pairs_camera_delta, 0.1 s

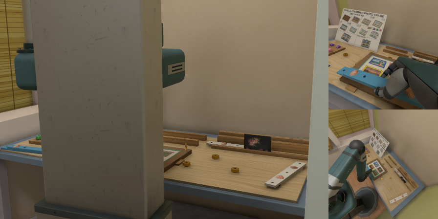R -136 118 1316, -44 80 41, 48 -18 86, 17, tips 15 24 124, 15 67 125, 7 45 63. Base. Camera 1259, -1 -98 -19

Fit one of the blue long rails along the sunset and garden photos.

position x=+0 y=+6 z=+1 grip=-15 thumb thumb_x=+1 thumb_y=+12 thumb_z=-3 index index_x=+2 index_y=-12 index_z=-3 middle middle_x=+0 middle_y=+0 middle_z=+0 | base forward=+0 left=+0 turn_left=+0.0
